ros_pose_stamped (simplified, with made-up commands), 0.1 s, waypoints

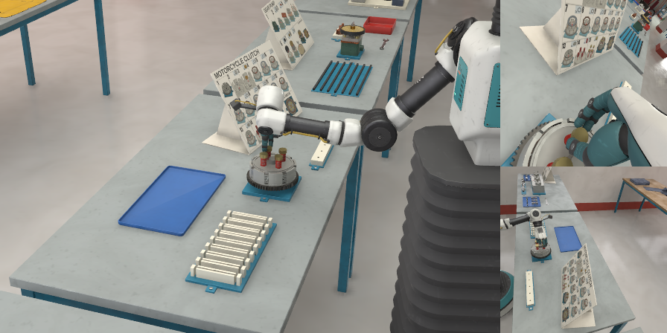R 536 -347 126, 0 -1 -100, -7 -100 1, 18, tips 23 32 124, 24 64 125, 7 66 126, -10 41 62, -21 40 56. Base. Camera 481 1544 1054, 5 -88 -47, -100 -6 1
pose: {position: {x: 0.5355, y: -0.3472, z: 0.1260}, orientation: {x: 0.999, y: -0.034, z: 0.002, w: 0.003}}
gripper: {position: 0.0178}
thumb: {thumb_x: 0.0225, thumb_y: 0.0322, thumb_z: 0.1238}
index: {index_x: 0.0236, index_y: 0.0639, index_z: 0.1252}
middle: {middle_x: 0.0072, middle_y: 0.0662, middle_z: 0.1256}
ring: {ring_x: -0.0100, ring_y: 0.0405, ring_z: 0.0616}
little: {little_x: -0.0213, little_y: 0.0395, little_z: 0.0563}
base: {forward: 0.0000, left: 0.0000, turn_left: 0.000}

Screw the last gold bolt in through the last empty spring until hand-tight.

pose: {position: {x: 0.5307, y: -0.3467, z: 0.1264}, orientation: {x: 0.993, y: 0.118, z: 0.003, w: 0.003}}
gripper: {position: 0.0332}
thumb: {thumb_x: 0.0105, thumb_y: 0.0202, thumb_z: 0.1238}
index: {index_x: 0.0242, index_y: 0.0708, index_z: 0.1261}
middle: {middle_x: 0.0062, middle_y: 0.0682, middle_z: 0.1246}
ring: {ring_x: -0.0100, ring_y: 0.0401, ring_z: 0.0647}
little: {little_x: -0.0213, little_y: 0.0395, little_z: 0.0583}
base: {forward: -0.0006, left: 0.0002, turn_left: -0.001}
